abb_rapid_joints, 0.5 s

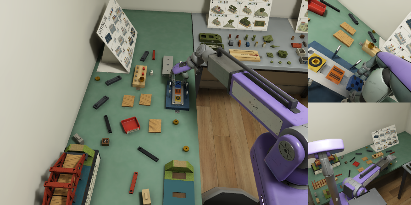R joints 68 76 164 37 -64 -75, 400 -568 49, 0 3 -100, 100 -8 0, 26, tips 15 23 122, 24 63 123, 6 65 122, -8 29 65, -17 31 56. Torso joints 702. Base. Camera 473 401 975, 3 -66 -75, -100 -7 2
MoveAbsJ [67.6,76.4,163.5,37.0,-64.1,-75.4], vmax, fine, tool0;
g_MoveTo 25.7;
Set_thumb [14.6,23.2,121.9];
Set_index [23.9,62.9,122.7];
Set_middle [6.3,64.9,122.4];
Set_ring [-7.8,28.5,64.6];
Set_little [-16.9,31.2,56.2];
Set_torso [701.6];
Set_base [0.0,0.0,0.0];

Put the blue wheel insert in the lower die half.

MoveAbsJ [67.7,76.0,164.4,37.2,-63.8,-75.7], vmax, fine, tool0;
g_MoveTo 10.7;
Set_thumb [15.8,34.6,119.5];
Set_index [22.8,56.2,120.9];
Set_middle [6.0,59.5,120.6];
Set_ring [-7.9,28.6,63.4];
Set_little [-16.5,31.4,56.9];
Set_base [-0.1,0.0,0.0];
